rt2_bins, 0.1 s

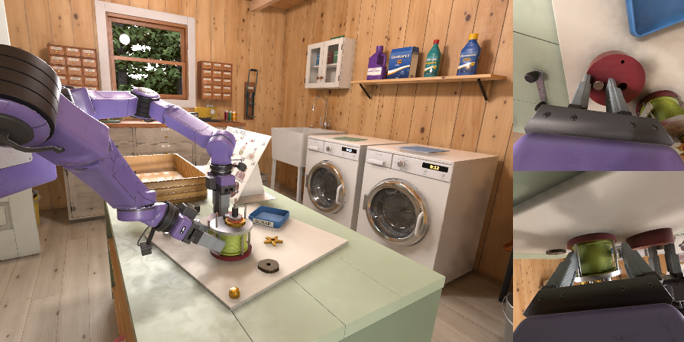R 492 203 51, 66 49 -56, -60 80 0, 80. L 478 389 53, 0 0 -100, 65 -76 0, 30. Base. Camera 651 -466 394, -7 97 -23, 100 8 4

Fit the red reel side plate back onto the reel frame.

0 128 128 128 128 128 128 65 128 128 128 129 128 128 254 128 128 128
